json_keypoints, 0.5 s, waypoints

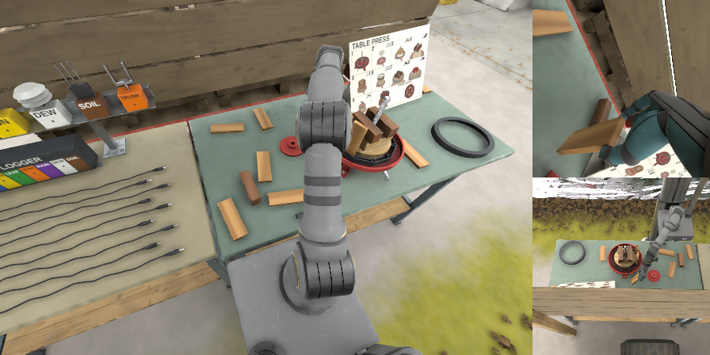R 602 -302 173, -3 -44 -90, 100 -5 -1, 29, tips 12 11 104, 12 67 105, 5 38 54. Base. Camera 8 134 638, 54 -20 -82, -34 -94 0
{"arm": {"points": [605.5, -249.3, 280.2, 577.7, -301.2, 172.9, 626.2, -303.7, 172.5], "thumb": [12.4, 11.0, 104.2], "index": [12.4, 66.8, 105.1], "middle": [5.2, 37.6, 53.7]}, "base": [0.0, 0.0, 0.000]}

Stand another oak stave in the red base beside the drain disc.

{"arm": {"points": [599.4, -276.0, 334.7, 562.6, -303.9, 222.7, 593.4, -318.2, 221.3], "thumb": [12.5, 23.0, 103.2], "index": [13.4, 55.0, 104.1], "middle": [5.2, 37.5, 53.6]}, "base": [0.0, -0.1, 0.000]}
